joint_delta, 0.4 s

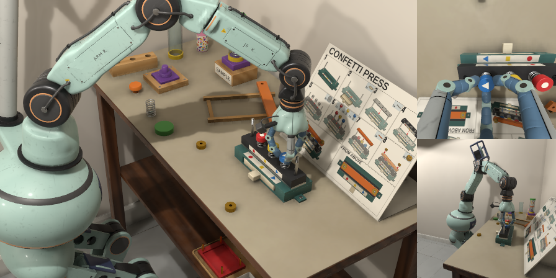R joints 37 33 79 7 60 -100, 441 -346 875, -2 0 -100, 50 87 -1, 24, tips 0 -21 146, 18 10 146, -15 8 146. Torso joints 174. Camera -411 -1371 1895, 42 69 -59, 86 -52 0

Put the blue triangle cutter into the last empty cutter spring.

R500500501500499500535t500479500i518510500m479512500
